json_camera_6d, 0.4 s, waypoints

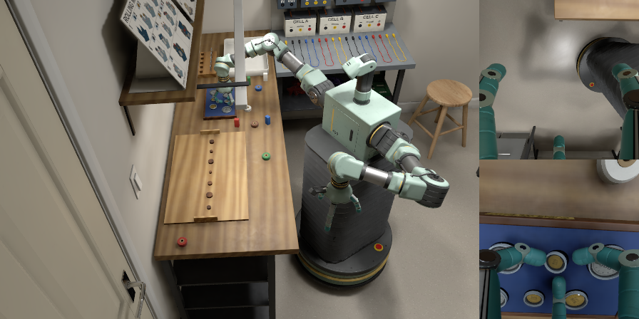R -73 -314 2347, 7 71 70, -43 66 -62, 37, tips 0 -26 131, 23 13 132, -23 13 132. L 346 186 1537, 7 71 71, -52 -58 63, 142, tips 0 82 147, 71 -41 147, -71 -41 147. Base. Camera 1451, -6 -71 -71
{"right": {"position": [-0.073, -0.314, 2.347], "rotation": [0.899, 0.265, -0.350, -0.433, 0.656, -0.618], "gripper": 0.037, "thumb": [0.000, -0.026, 0.131], "index": [0.023, 0.013, 0.132], "middle": [-0.023, 0.013, 0.132]}, "left": {"position": [0.346, 0.186, 1.537], "rotation": [-0.850, 0.411, -0.330, -0.523, -0.577, 0.627], "gripper": 0.142, "thumb": [0.000, 0.082, 0.147], "index": [0.071, -0.041, 0.147], "middle": [-0.071, -0.041, 0.147]}, "base": [0.000, 0.000, 0.000]}

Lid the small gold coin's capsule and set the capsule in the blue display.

{"right": {"position": [-0.072, -0.338, 2.323], "rotation": [0.899, 0.265, -0.349, -0.434, 0.657, -0.617], "gripper": 0.041, "thumb": [0.000, -0.029, 0.133], "index": [0.024, 0.014, 0.132], "middle": [-0.025, 0.014, 0.133]}, "left": {"position": [0.347, 0.185, 1.538], "rotation": [-0.850, 0.411, -0.331, -0.523, -0.577, 0.627], "gripper": 0.142, "thumb": [0.000, 0.082, 0.147], "index": [0.071, -0.041, 0.147], "middle": [-0.071, -0.041, 0.147]}, "base": [0.000, 0.000, -0.001]}
